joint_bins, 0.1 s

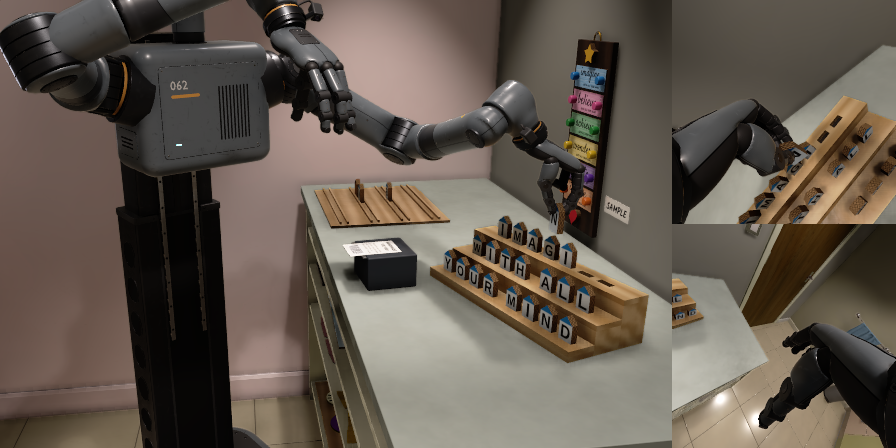R joints 91 55 -52 105 -108 97 -114, 504 -20 1240, 0 0 -100, 100 0 0, 96, tips 17 -13 122, 29 106 123, 6 107 125, -18 107 121. L joints 27 51 -14 94 20 -97 71, 613 466 1034, 1 0 -100, -53 -85 0, 7, tips 17 -35 123, 25 -59 124, 6 -58 124, -13 -42 56. Torso joints 712. Base. Camera 1326 -637 1400, -75 59 -30, 62 78 -1

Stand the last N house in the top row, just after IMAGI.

128 128 128 128 128 128 128 255 128 128 128 128 128 128 128 128 128 128 128 128 138 124 121 115 121 128 135 0 128 128 128 128 128 128 128 128 128 128 128 128 128 128 128 128
